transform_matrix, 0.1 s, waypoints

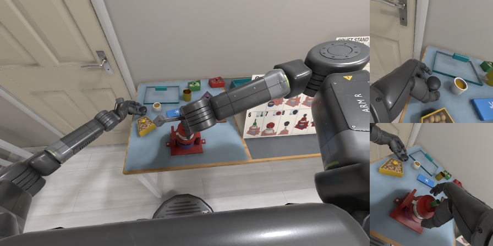R 383 -38 145, 1 0 -100, 100 7 1, 81, tips 14 0 124, 24 95 125, 7 95 126, -10 42 57, -22 41 52. L 602 191 29, 32 -70 -64, -91 -42 0, 35, tips 15 -13 124, 15 -83 126, 6 -44 74, -10 -40 66, -22 -39 60. Base. Head -5 53. Camera 67 -5 601, 59 -5 -81, -9 -100 0
right matrix: -0.073 0.997 0.006 0.383 0.997 0.073 -0.004 -0.038 -0.004 0.006 -1.000 0.145; gripper: 0.081; thumb: 0.014 0.000 0.124; index: 0.024 0.095 0.125; middle: 0.007 0.095 0.126; ring: -0.010 0.042 0.057; little: -0.022 0.041 0.052
left matrix: 0.267 -0.909 0.319 0.602 -0.585 -0.416 -0.697 0.191 0.766 0.000 -0.643 0.029; gripper: 0.035; thumb: 0.015 -0.013 0.124; index: 0.015 -0.083 0.126; middle: 0.006 -0.044 0.074; ring: -0.010 -0.040 0.066; little: -0.022 -0.039 0.060
base: 0.000 0.000 0.000
head: -0.087 0.933

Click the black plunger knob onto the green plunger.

right matrix: -0.072 0.997 0.005 0.383 0.997 0.072 -0.005 -0.038 -0.005 0.005 -1.000 0.164; gripper: 0.084; thumb: 0.014 -0.003 0.124; index: 0.024 0.097 0.125; middle: 0.007 0.097 0.126; ring: -0.010 0.041 0.061; little: -0.022 0.040 0.055
left matrix: 0.266 -0.909 0.320 0.603 -0.584 -0.416 -0.697 0.188 0.767 -0.001 -0.642 0.026; gripper: 0.032; thumb: 0.015 -0.014 0.124; index: 0.015 -0.081 0.126; ring: -0.010 -0.040 0.065; little: -0.021 -0.039 0.060
head: -0.080 0.933
